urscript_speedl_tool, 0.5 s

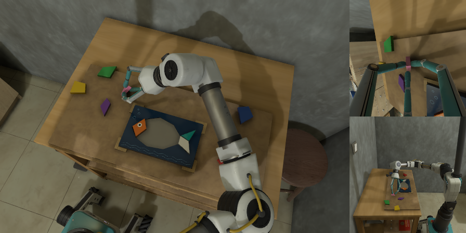R -141 691 404, -59 76 26, 41 56 -71, 17, tips 0 -11 200, 12 8 200, -17 10 200. Base. Camera 734, 2 92 40, 100 -3 0

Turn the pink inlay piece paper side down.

speedl(in_tool([0.000, -0.001, 0.001, 0.00, 0.00, 0.00]), a=5)
rq_move(233)
set_thumb([0.000, 0.000, 0.000])
set_index([0.002, 0.003, 0.001])
set_middle([0.000, 0.000, 0.000])
set_base([0.000, 0.000, -0.002])
